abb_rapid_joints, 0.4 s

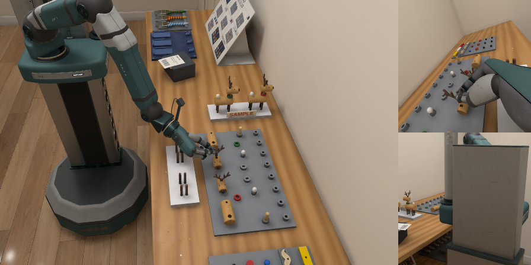R joints -50 57 100 -42 75, 478 554 901, -2 88 -47, 100 -1 -7, 0, tips 15 40 124, 16 53 126, 6 44 65. Torso joints 673. Base. Camera 1190 408 1707, -70 10 -71, 12 99 2
MoveAbsJ [-50.0,57.5,99.6,-42.3,75.5], vmax, fine, tool0;
g_MoveTo 0.0;
Set_thumb [15.0,39.9,124.0];
Set_index [16.4,52.7,125.6];
Set_middle [6.5,44.0,65.1];
Set_torso [672.9];
Set_base [0.0,0.0,0.0];

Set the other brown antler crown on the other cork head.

MoveAbsJ [-50.0,57.9,99.3,-42.1,75.5], vmax, fine, tool0;
g_MoveTo 0.5;
Set_thumb [17.2,53.1,119.2];
Set_index [18.6,39.5,120.5];
Set_middle [6.5,45.1,63.1];
